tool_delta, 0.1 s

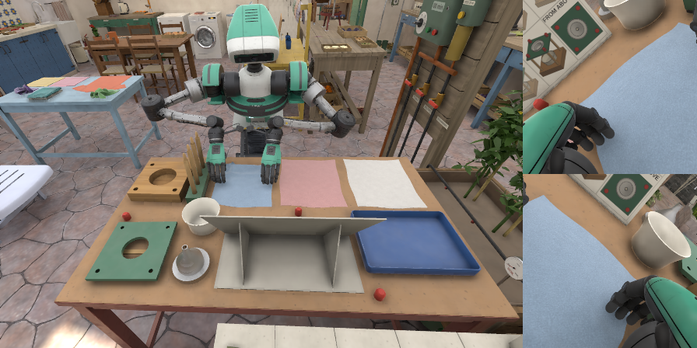R -186 666 817, 2 100 -1, 2 -1 -100, 64, tips 15 7 124, 21 86 125, 4 86 125, -12 87 122, -27 86 110. L 0 666 802, -3 100 1, 18 0 98, 65, tips 16 -6 124, 21 -86 126, 4 -87 125, -12 -86 122, -28 -89 109. Base. Camera 696, -2 63 77, 100 3 0

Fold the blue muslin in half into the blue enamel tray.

R500500509500500500501t500500500i500501500m500500500r500500500l499503499 L498501510500500500499t500500500i500500500m500500500r500500500l500500500
